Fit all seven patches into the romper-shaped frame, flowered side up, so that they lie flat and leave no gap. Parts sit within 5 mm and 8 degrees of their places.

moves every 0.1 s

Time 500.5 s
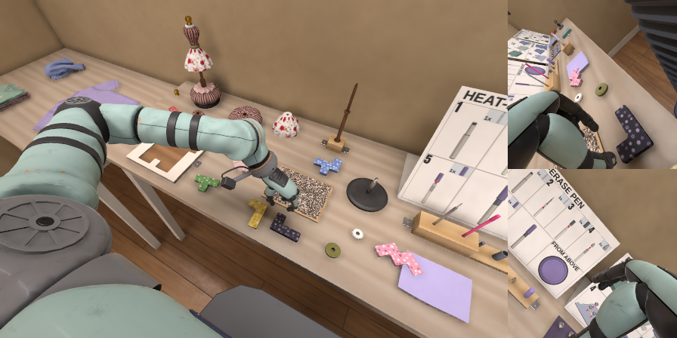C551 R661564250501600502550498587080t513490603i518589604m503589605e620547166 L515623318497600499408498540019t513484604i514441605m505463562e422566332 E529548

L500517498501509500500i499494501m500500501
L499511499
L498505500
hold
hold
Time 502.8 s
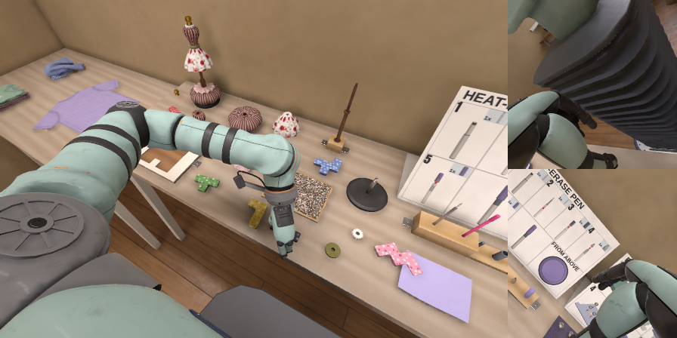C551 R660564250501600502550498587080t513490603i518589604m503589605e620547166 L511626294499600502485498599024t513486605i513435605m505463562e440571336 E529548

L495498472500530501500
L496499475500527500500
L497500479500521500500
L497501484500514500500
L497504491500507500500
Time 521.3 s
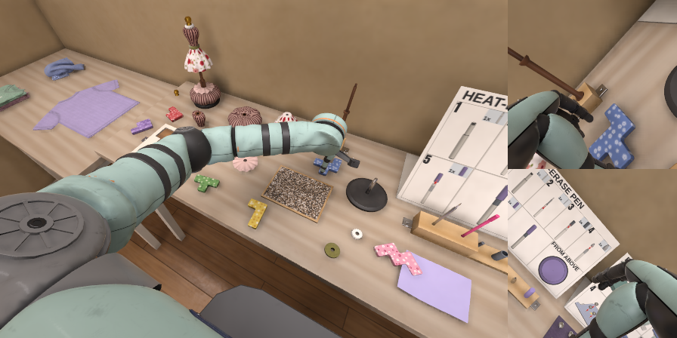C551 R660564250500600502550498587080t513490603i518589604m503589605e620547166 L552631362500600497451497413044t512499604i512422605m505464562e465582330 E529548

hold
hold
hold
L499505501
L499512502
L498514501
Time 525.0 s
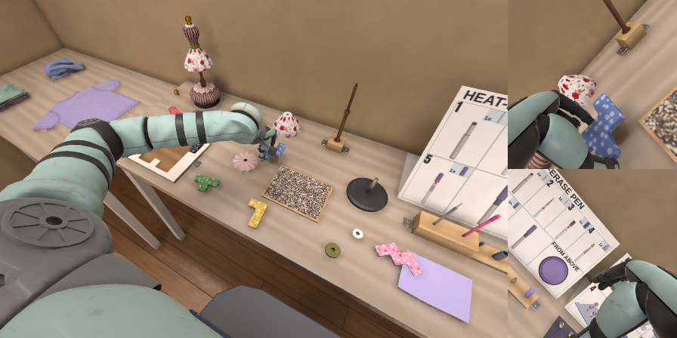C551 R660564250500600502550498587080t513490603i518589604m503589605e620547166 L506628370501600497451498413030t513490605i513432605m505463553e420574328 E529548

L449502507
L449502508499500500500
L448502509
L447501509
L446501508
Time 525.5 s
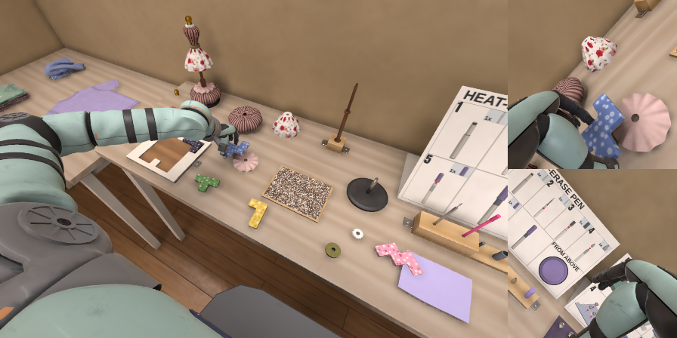C551 R660564250500600502550498587080t513490603i518589604m503589605e620547166 L477629375501600496450497413030t513490605i513432605m505463553e401562319 E529548

L447500507500500499500
L448498507
L448497507
L449497508499501500500
L452496509
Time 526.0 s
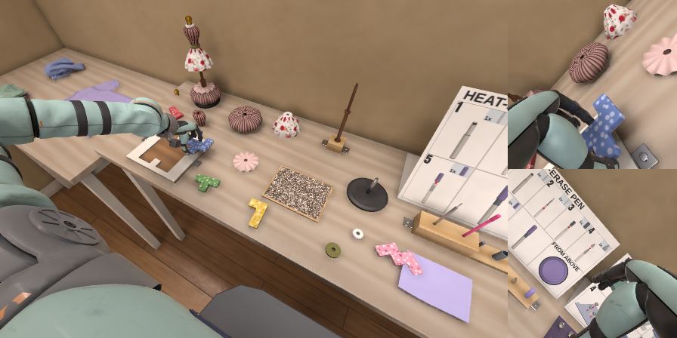C551 R660564250501600502550498587080t513490603i518589604m503589605e621547166 L448629379502600496449497414030t513490605i513432605m505463553e392547310 E529548

L457496508
L465501506
L475506504
L486508501
L495508499
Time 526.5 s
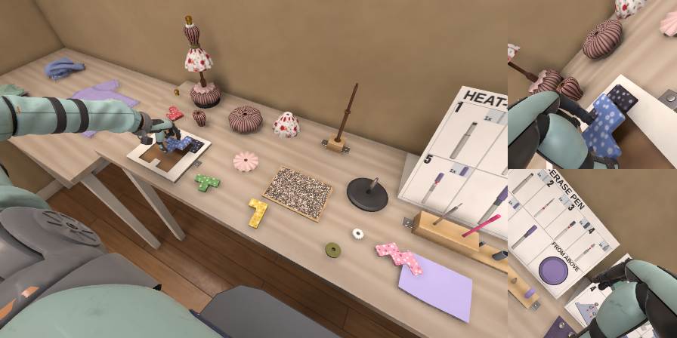C551 R660564250501600502550498587080t513490603i518589604m503589605e621547166 L432631383502600495449497414030t513490605i513432605m505463553e390545308 E529548

L499504498
L500500498
hold
hold
hold
hold
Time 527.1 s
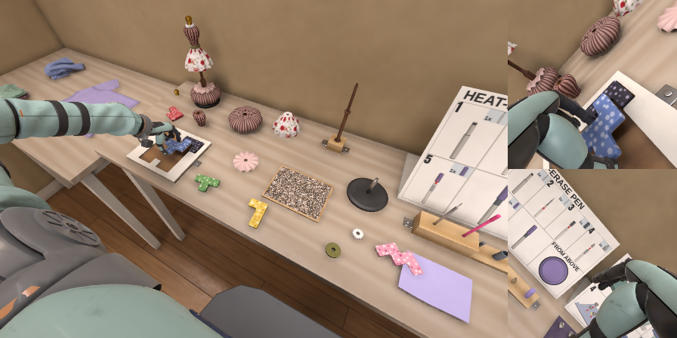C551 R660564250501600502550498587080t513490603i518589604m503589605e621547166 L432632382502600495449497414030t513490605i513432605m505463553e390545308 E529548

L500501500
L500504500500501499500
L499505500
L499505500
L500505499
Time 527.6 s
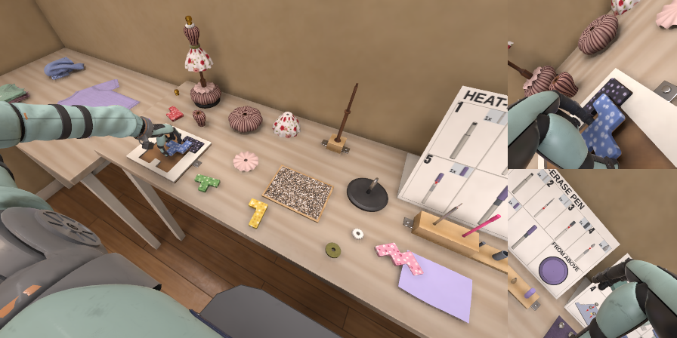C551 R660564250501600502550498587080t513490603i518589604m503589605e621547166 L432635383503600495448497414030t513490605i513432605m505463553e390548308 E529548

L500505499
L500504499
L500503499
hold
hold
hold
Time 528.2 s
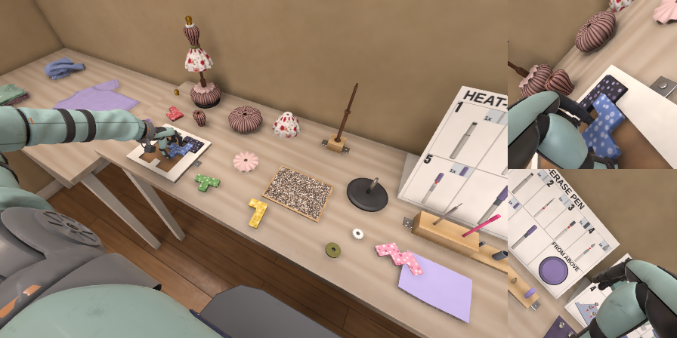C551 R660564251501600502550498587080t513490603i518589604m503589605e621547166 L432638383503600495448497414030t513490605i513432605m505463553e390550309 E529548

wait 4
Lt501494500i500506500
Lt501500500i500501500
Lt500501500i500499500
Lt500502500i500498500
Lt500502500i500498500
Lt500503500i500497500
Lt500504500i500495500m500501503
Li500494500m500500505
Li500495500m500500506
L500499499i500496500m500500505
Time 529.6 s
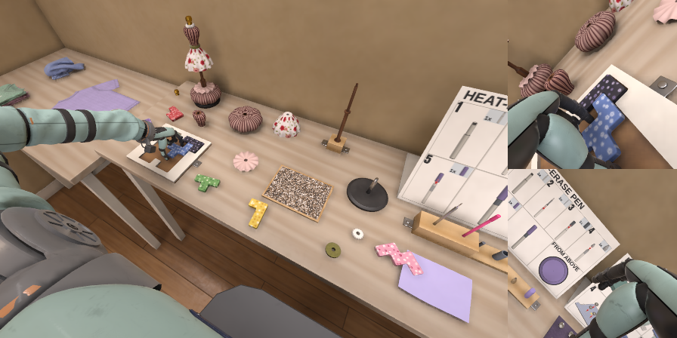C551 R660564251501600502550498587080t513490603i518589604m503589605e621547166 L432638382503600495448497414040t513496605i513424606m505463557e390550309 E529548

Lm500500504
Li500499499m500500503
L499499499m500500502
Li500501500
L499498499t500496500i500504501
L499496499t500499500i500502501
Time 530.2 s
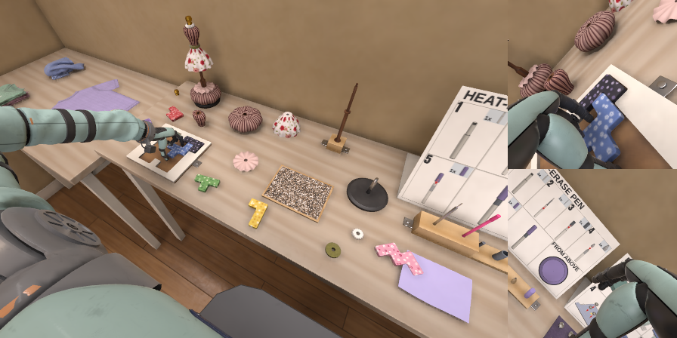C551 R660564250501600502550498587080t513490603i518589604m503589605e621547166 L432638382503600495448497414040t513496605i513424605m505463562e390550309 E529548

L500491499
L500482499t500502500
L508478493500505500500
L521479483500514500500
L532485473500522500500t500501500i500499500
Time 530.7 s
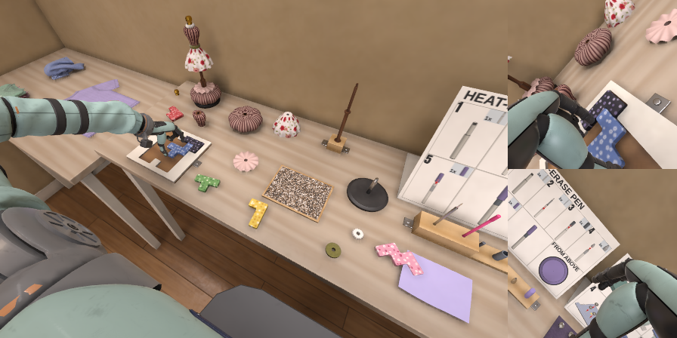C551 R660564250501600502550498587080t513490603i518589604m503589605e621547166 L436630379502600495440497420040t513496605i513425606m505463562e390543307 E529548

L539493467500526500500
L542498465500527500500t500501500e502502503
L544499465500527500500t500501500
L545499465500528500500t500502500i500499500
L546498465500528499500
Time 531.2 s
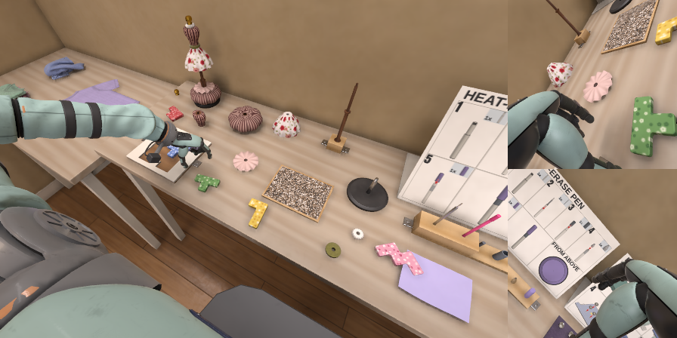C551 R660564250501600502550498587080t513490603i518589604m503589605e621547166 L460628359498600496409497459042t513498605i513424606m505463562e390545309 E529548

L547498466500527499500
L546498468500528500500
L545498468500528500500
L545498467500527499500
L543498467500526499500
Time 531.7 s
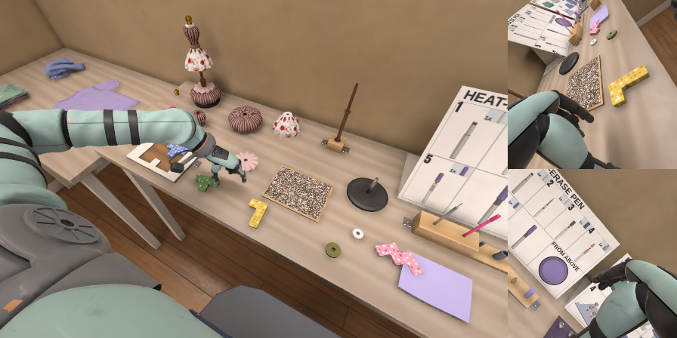C551 R660564250501600502550498587080t513490603i518589604m503589605e620547166 L485628340497600498401497511043t513499605i513423606m505463562e398559317 E529548

L540498468500524499500
L533499473500520500500
L523501480500514500500
L513503487500508499500
L504506494500504499500
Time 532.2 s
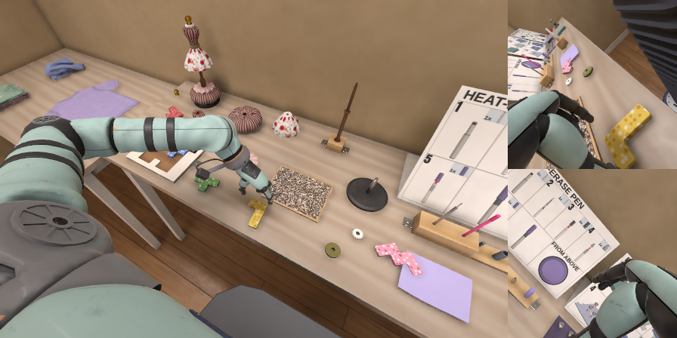C551 R660564250500600502550498587080t513490603i518589604m503589605e620547166 L501629327497600500410497543043t513499605i513423606m505463562e410569324 E529548

L500506499
L498503500
hold
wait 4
L499498500
hold
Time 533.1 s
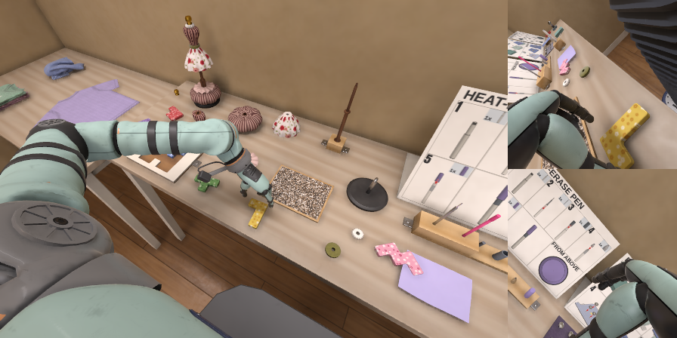C551 R660564250501600502550498587080t513490603i518589604m503589605e620547166 L501631327497600500410498544043t513499605i513423606m505463562e410570324 E529548

hold
hold
L498507500
L497514500
L497515500
L498513499
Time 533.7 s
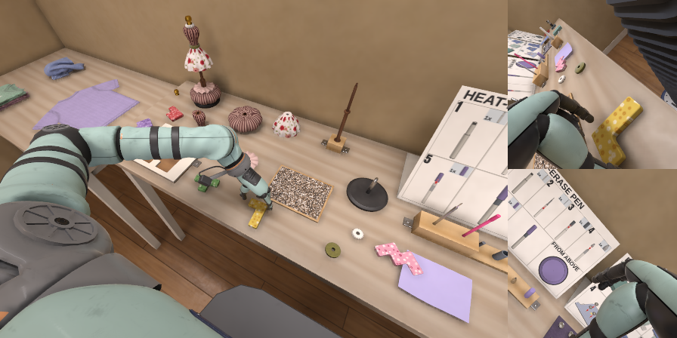C551 R660564250501600502550498587080t513490603i518589604m503589605e620547166 L500635327497600500410498544043t513499605i513423606m505463562e411573323 E529548

L499509498
L499505499t500498500
L499502499t500492500i500506500
Lt500489500i500509500
L499500499t500489500i500509500
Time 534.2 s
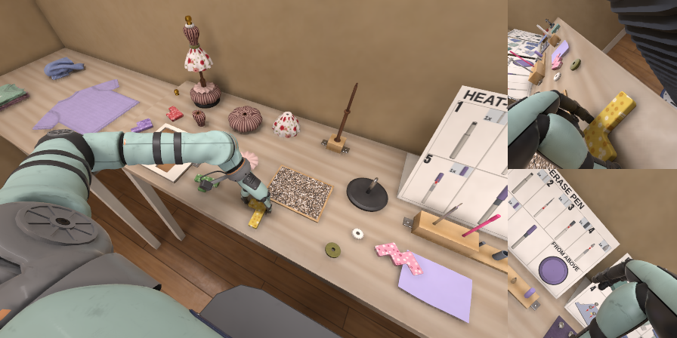C551 R660564250501600502550498587080t513490603i518589604m503589605e620547166 L500639327497600500410498544035t513493605i513427606m505463562e411575322 E529548

Lt500501500i500505500
L499500500t500499500i500502500
L499499500t501495500i501506500m500500498
L499496500t501491499i501509499m500500497
L499492499
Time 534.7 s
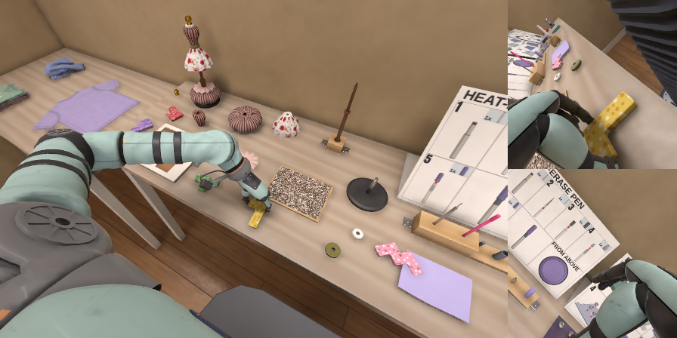C551 R660564250500600502550498587080t513490603i518589604m503589605e620547166 L500638327497600500410498544030t513490605i513430606m505463560e411575322 E529548

L499487499t500489499i501511499m500500497
L499485499t500488499
L499488499i501511499m500500497
L499492499
hold
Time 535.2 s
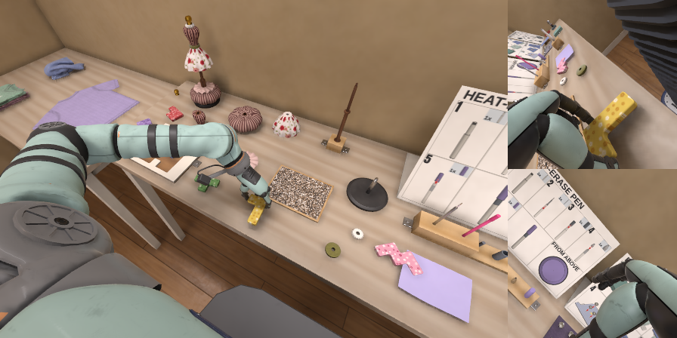C551 R660564250500600502550498587080t513490603i518589604m503589605e620547166 L500633326497600500410498544030t513489605i513431605m505463556e410572323 E529548

L499498500m500500498
hold
hold
L494492504500495500500m500499498
L487486510500491500500
L475490519500486500500
